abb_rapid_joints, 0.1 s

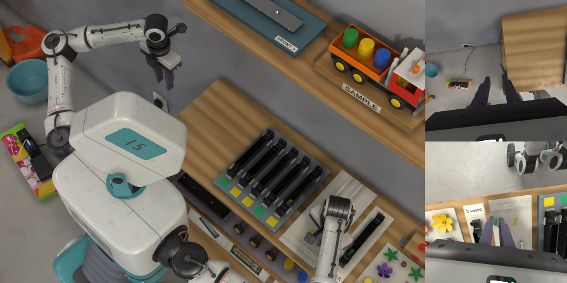R joints 99 79 -94 109 93 -93 -135, 396 -410 41, 0 0 -100, 25 97 0, 16. L joints 101 56 -82 104 100 -105 -129, 438 281 132, 0 0 -100, 3 -100 0, 35. Torso joints 247. Base. Camera -254 -656 1734, 35 37 -86, 70 -71 -2
T_ROB_R: MoveAbsJ [98.6,79.3,-94.2,109.3,93.0,-93.4,-135.4], vmax, fine, tool0;
T_ROB_R: g_MoveTo 16.0;
T_ROB_L: MoveAbsJ [100.8,56.3,-81.8,103.7,100.4,-104.9,-128.9], vmax, fine, tool0;
T_ROB_L: g_MoveTo 34.5;
Set_torso [246.6];
Set_base [0.0,0.0,0.0];

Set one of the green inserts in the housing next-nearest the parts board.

T_ROB_R: MoveAbsJ [97.9,79.4,-94.4,109.4,92.6,-92.7,-134.9], vmax, fine, tool0;
